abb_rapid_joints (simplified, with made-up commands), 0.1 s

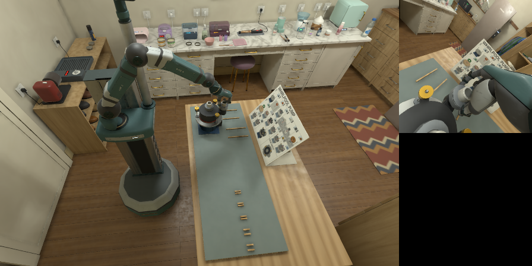R joints -95 32 93 18 0, -15 631 1090, 0 0 -100, -10 100 0, 26, tips 0 19 125, 29 75 126, 6 45 69. Torso joints 720. Base. Camera 852 393 1921, -62 6 -78, 11 99 0
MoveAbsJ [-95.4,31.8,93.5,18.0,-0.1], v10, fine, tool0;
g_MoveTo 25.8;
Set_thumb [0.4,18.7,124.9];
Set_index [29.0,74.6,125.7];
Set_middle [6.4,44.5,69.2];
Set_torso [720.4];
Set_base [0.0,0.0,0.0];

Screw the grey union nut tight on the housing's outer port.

g_MoveTo 14.5;
Set_thumb [16.4,30.7,122.9];
Set_index [19.0,64.6,123.7];
Set_middle [6.4,44.5,68.4];
Set_base [0.1,0.0,0.0];
